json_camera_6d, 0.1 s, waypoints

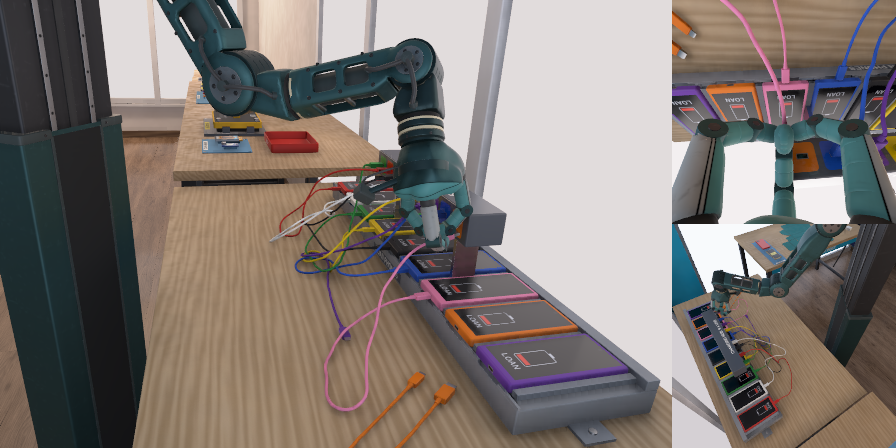R 156 26 731, 30 83 48, 27 -55 79, 12, tips 0 -13 135, 14 8 136, 12 -7 125. Base. Camera 412, 4 -93 -36
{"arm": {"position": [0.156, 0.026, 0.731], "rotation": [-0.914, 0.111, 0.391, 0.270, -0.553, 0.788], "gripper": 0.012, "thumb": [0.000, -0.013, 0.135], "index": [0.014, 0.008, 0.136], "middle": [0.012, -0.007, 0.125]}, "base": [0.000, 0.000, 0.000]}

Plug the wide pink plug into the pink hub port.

{"arm": {"position": [0.160, 0.028, 0.732], "rotation": [-0.908, 0.126, 0.400, 0.265, -0.567, 0.780], "gripper": 0.000, "thumb": [0.001, 0.010, 0.111], "index": [-0.013, -0.013, 0.097], "middle": [0.005, -0.002, 0.136]}, "base": [0.000, 0.000, 0.001]}
